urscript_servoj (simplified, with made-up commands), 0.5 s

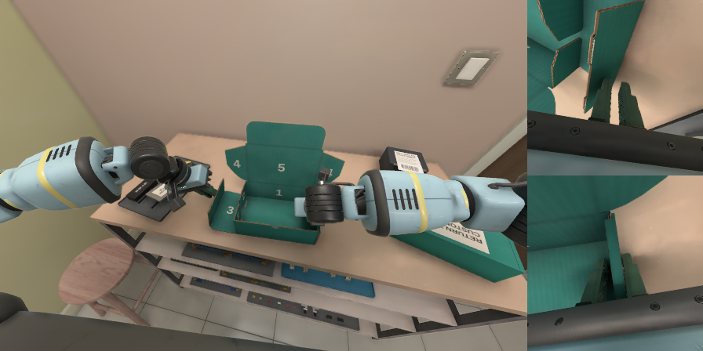R joints 112 28 -105 114 47 -83 91, 518 -112 23, 53 -11 -84, 0 -99 13, 21. L joints 102 57 -84 114 77 -61 61, 518 203 63, 31 -35 -88, 0 93 -37, 11. Torso joints 419. Base. Head 6 44. Camera 186 8 481, 71 7 -70, 10 -99 0
right: servoj([1.9474, 0.4941, -1.8303, 1.9910, 0.8267, -1.4554, 1.5918])
right: rq_move(206)
left: servoj([1.7799, 0.9990, -1.4575, 1.9875, 1.3523, -1.0612, 1.0616])
left: rq_move(229)
set_torso([0.419])
set_base([0.000, 0.000, 0.0000])
set_head([0.1003, 0.7741])

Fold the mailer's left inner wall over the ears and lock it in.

right: servoj([1.9276, 0.4792, -1.8543, 1.9776, 0.7786, -1.4506, 1.6117])
right: rq_move(210)
left: servoj([1.7329, 0.9135, -1.4102, 2.1078, 1.0658, -0.9711, 1.4091])
left: rq_move(121)
set_base([0.000, 0.000, -0.0001])
set_head([0.1004, 0.7716])
